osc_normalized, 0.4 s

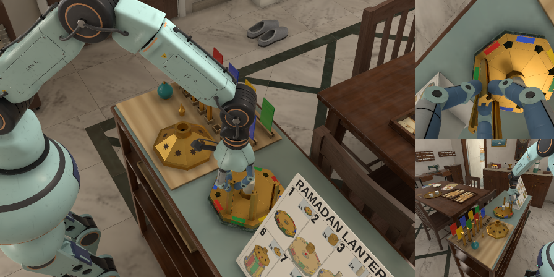R 409 -352 144, -6 -3 -100, 94 32 -6, 10, tips 0 -12 146, 11 7 146, -12 7 146. Base. Camera 29 -915 1052, 33 59 -74, 87 -50 -1

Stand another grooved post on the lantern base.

[-0.046, -0.017, -0.032, 0.023, -0.077, 0.000, 1.00, 0.000, 0.000, 0.000, 0.000, 0.000, 0.000, 0.000, 0.000, 0.000, 0.000, 0.000, 0.000]
